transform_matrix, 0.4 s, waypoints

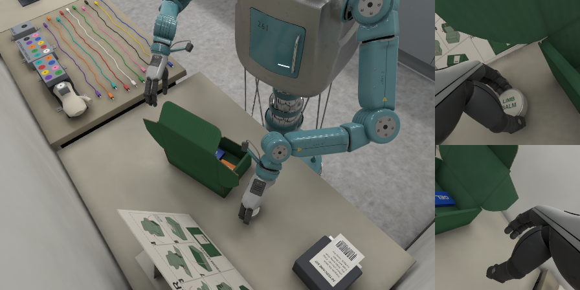R 458 -229 940, 29 11 -95, 88 36 31, 67, tips 15 6 124, 21 88 126, 4 87 126. L 543 217 815, 3 -8 -100, -96 -27 0, 50, tips 15 -14 124, 22 -78 125, 4 -79 125. Base. Camera 864 461 1700, -40 -43 -81, -65 75 -8
right matrix: -0.376 0.881 0.286 0.458 0.927 0.359 0.111 -0.229 -0.005 0.307 -0.952 0.940; gripper: 0.067; thumb: 0.015 0.006 0.124; index: 0.021 0.088 0.126; middle: 0.004 0.087 0.126
left matrix: 0.273 -0.962 0.026 0.543 -0.958 -0.274 -0.082 0.217 0.086 -0.003 -0.996 0.815; gripper: 0.050; thumb: 0.015 -0.014 0.124; index: 0.022 -0.078 0.125; middle: 0.004 -0.079 0.125
base: 0.000 0.000 0.000

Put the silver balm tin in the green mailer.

right thumb: 0.015 0.006 0.125; index: 0.021 0.089 0.126; middle: 0.004 0.088 0.126
left matrix: 0.273 -0.962 0.025 0.516 -0.958 -0.274 -0.083 0.215 0.086 -0.001 -0.996 0.877; gripper: 0.035; thumb: 0.015 -0.024 0.123; index: 0.021 -0.071 0.124; middle: 0.004 -0.075 0.124
